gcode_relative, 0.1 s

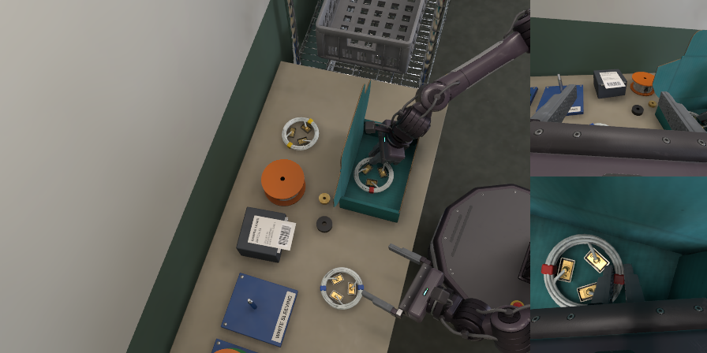R 501 106 24, 38 20 -90, 46 -89 0, 13. L 353 453 233, 98 -12 -18, -12 -99 1, 110. Base. Camera 308 752 1441, 29 -30 -91, -89 -44 -14

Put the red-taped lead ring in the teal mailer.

T1 G91 G1 X0.0 Y0.0 Z0.0 A0.0 B0.0 C0.0 S25.6
